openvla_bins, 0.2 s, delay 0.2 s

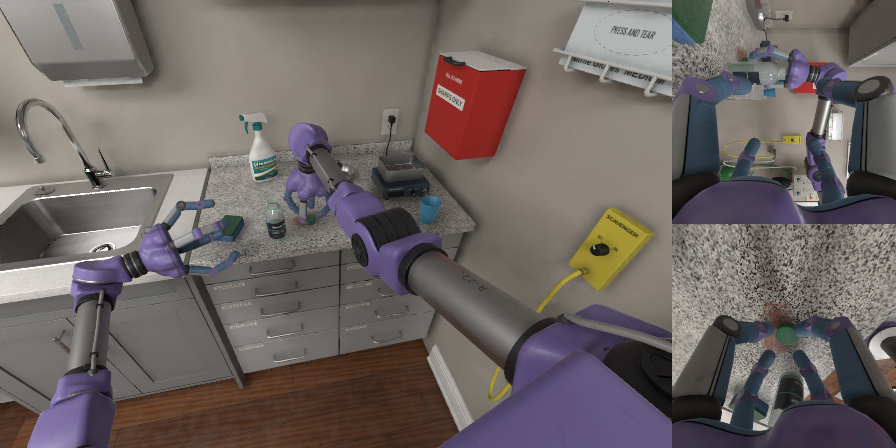R -90 -41 982, -7 66 75, -18 73 -66, 47, tips 0 -33 179, 33 0 179, 0 34 179, -34 0 179. L -297 16 766, 80 -38 46, -43 -90 -1, 124, tips 0 72 179, 72 0 179, 0 -72 179, -72 0 179. Head -27 40. Camera 1540, 0 -77 -64

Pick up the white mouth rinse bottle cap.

128 135 126 124 129 126 62 128 128 128 128 128 128 128 128 128 128 128 128 128 128 128 128 128 128 163 128 128 128 128 128 128 128 128 128 128 128 128 128 128
